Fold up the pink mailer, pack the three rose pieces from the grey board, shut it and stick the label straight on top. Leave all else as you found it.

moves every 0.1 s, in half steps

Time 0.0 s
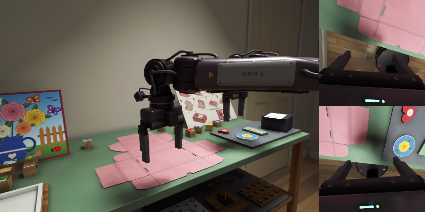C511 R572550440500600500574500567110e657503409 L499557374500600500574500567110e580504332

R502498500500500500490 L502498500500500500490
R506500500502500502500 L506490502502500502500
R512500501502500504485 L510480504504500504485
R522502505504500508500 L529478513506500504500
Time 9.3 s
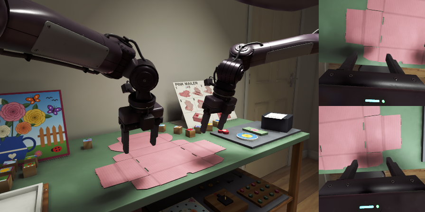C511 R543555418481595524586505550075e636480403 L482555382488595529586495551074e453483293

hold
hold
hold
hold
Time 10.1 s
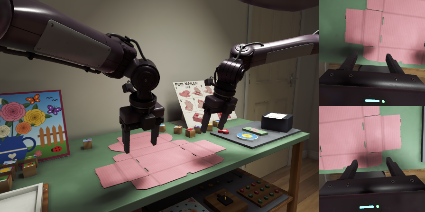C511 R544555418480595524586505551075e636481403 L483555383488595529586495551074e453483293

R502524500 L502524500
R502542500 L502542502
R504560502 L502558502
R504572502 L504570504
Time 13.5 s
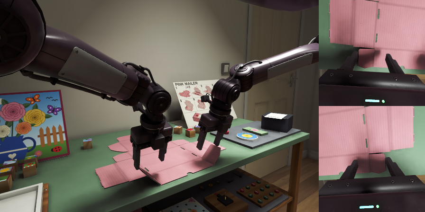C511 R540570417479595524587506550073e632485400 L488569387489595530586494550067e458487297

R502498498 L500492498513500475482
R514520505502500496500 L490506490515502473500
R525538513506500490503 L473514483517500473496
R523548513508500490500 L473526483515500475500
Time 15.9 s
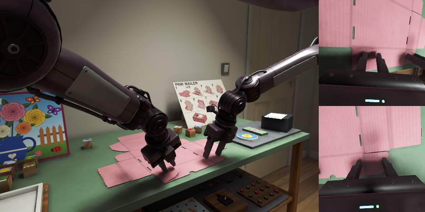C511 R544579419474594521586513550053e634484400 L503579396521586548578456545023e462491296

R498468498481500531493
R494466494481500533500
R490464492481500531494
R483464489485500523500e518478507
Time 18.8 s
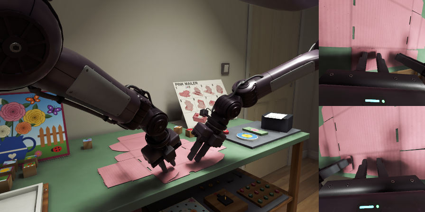C511 R525578408449586506578543545024e631488397 L503579396520586547578456545023e462491296

R521472513511498483540 L502508498
R545472530513498477500e513478521 L502510498
R568484543515498475540e521472523
R580498550515498475527e523474517
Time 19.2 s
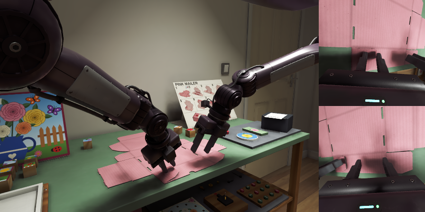C511 R534573414463592514583526550063e634483401 L503579396520585548578456545023e462491296

R572516545513500475500e513484511
R552532536513500477500
R531538519511498483500
R514530505506500490500
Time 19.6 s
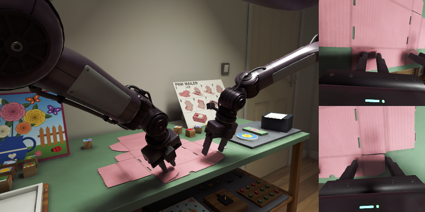C511 R546579422478595523585508552075e635482402 L503579396520586548578457545023e462491296

R504520500504500494500
R498512498
R494506496500500500500
R490502492
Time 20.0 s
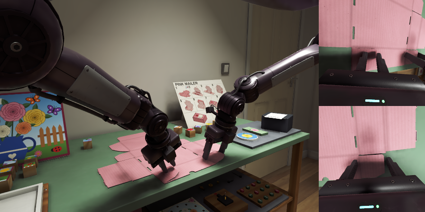C511 R546582422481595525585504552076e633483402 L503579396520586548578456545023e462491296

R488502493
R490502494
hold
hold
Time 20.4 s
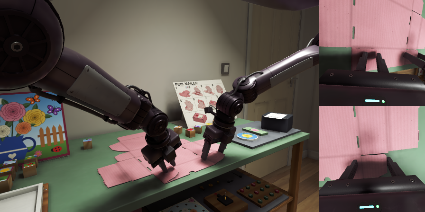C511 R545582421481595525585504552076e632484401 L503579396520586548578457545023e462491296

R498500498502500498500
R498498498506500492500
R498494498509500486500
R498492498509500484500
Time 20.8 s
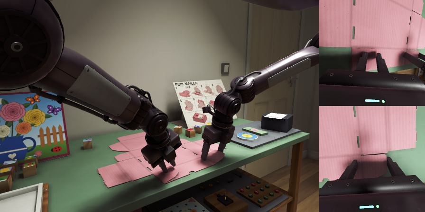C511 R545581421487595528585496552075e629485401 L503579396520586548578457545023e462491296

R496488498506500490500
R496482496502500498497
R494472494498500506500
R492466492494500510500
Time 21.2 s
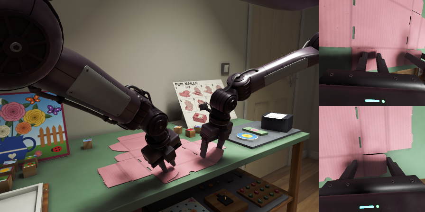C511 R544577420490595530585492552075e629486401 L503579396520586548578456545023e462491296

R488462491491500514494
R486464491489500519488
R486474491489500521500
R492484494487500521494
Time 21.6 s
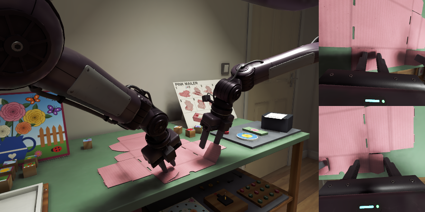C511 R541570419478595523585507552064e634484400 L503579396520586548578457545023e462491296

R510496506487500521500e534474506
R525508515485500523494
R529520517485500525500
R525528513487500523500
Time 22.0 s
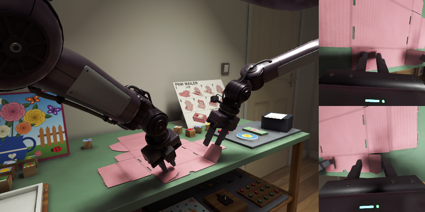C511 R545571421462592513582527550052e642478400 L503579396520586548578456545023e462491296

R519532511489500521500
R512530507491500518496
R504512502493500512500
R494490494494500508497
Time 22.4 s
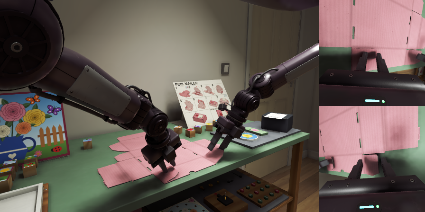C511 R547577423450587506578541547048e644478399 L503579396520586548578457545023e462491296

R488476491
R483470487498500502494
R475468485
R469470483500500500492
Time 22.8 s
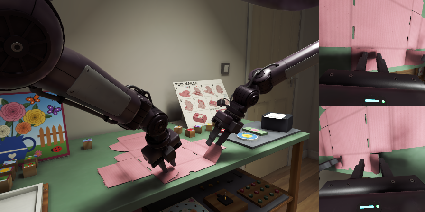C511 R544571420448585505577544546039e645477399 L503579396520586548578457545023e462491296

R465478480
R463488478500500500493
R461498474
R461508474
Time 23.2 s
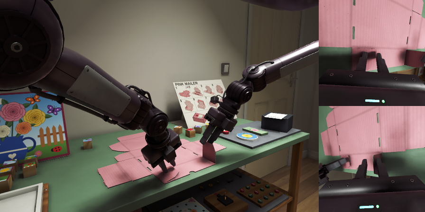C511 R536568416448586505577544546024e641480398 L503579396520586548578457545023e462491296

R465520476
R467530478
R473536481e470522495
R479536487
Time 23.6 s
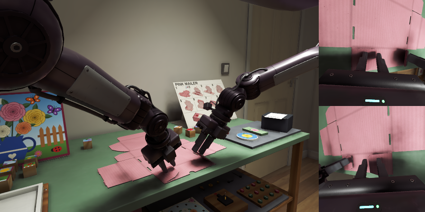C511 R528574411448586505577544546024e635486397 L503579396520586548578456545023e462491296

R488530493
R494520494
R498510496
hold
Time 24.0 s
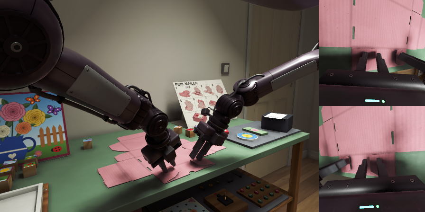C511 R527578410449586505577544547024e632488396 L503579396520586548578456545023e462491296

hold
R502494500500500500503 L506496502500498498504
R506484502500500500511 L508482504500496500512
R510472506 L506468502
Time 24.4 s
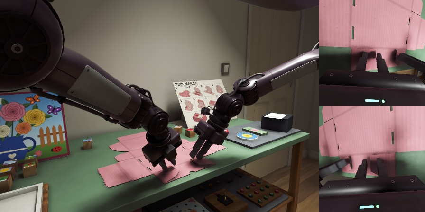C511 R527577410449586505577543547024e633487396 L504577396520586548577457547024e462491296

R516466507502500498519 L496460494500498502520
R520466507506498492500 L487462489496500508500
R518468509507500488507 L481468487493500512519
R514474509509500486500 L481476489491500516500
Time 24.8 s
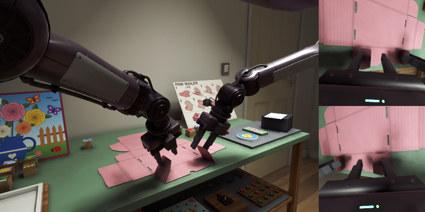C511 R531569412453588508579538548049e636484398 L502569395514588545579462548050e460489294

R515484511511500483506 L482484493489500517506
R507494522509500486500 L478492503491500512500
R500500534506500490507 L471500517494500508506
R493506556504500492500 L453506532494500508500
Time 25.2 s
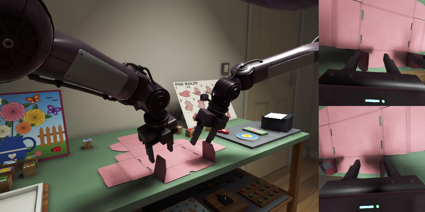C511 R532568418463592514582526550062e634484400 L496568396506592540582473550062e460489297

R488508577506500492506e457504528 L436510543494500510506
R482510589508500490500 L426510555494500510500e497500558
R478510593507500488505 L427510559492500510506e499496568
R476510593507500488500 L427510563493500512500
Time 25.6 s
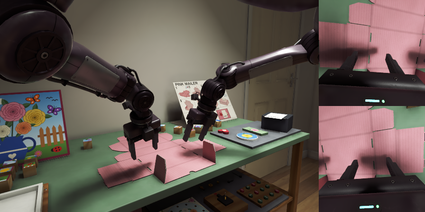C511 R528570437470594518584517551073e623485406 L481570408498594535584482551074e459489309

R476510593508500490500 L429512563495500512500
R478516589506500490500 L431514559494500510500
R480520581506500490500 L434520555494500510500
R485528561506500492500 L452528542496500508500
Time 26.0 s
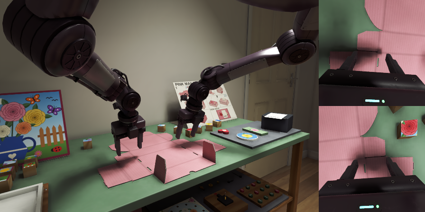C511 R523574457478595522585508552073e607484411 L465574422491595530585492552074e462487325

R490534537506500496500 L471534525496500506500
R497530516 L486530509
R502522504 L496522500
R500514496 L504514498
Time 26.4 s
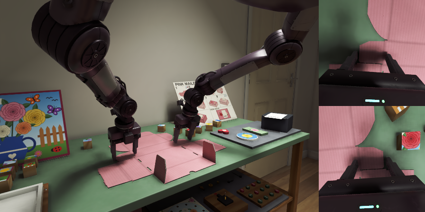C511 R521581463480595524585505552073e599484412 L461581425488595528585495552074e465486332

R496506492 L508506502
R492502490500500500500 L508502504
R490502490 L512500505
L512500505
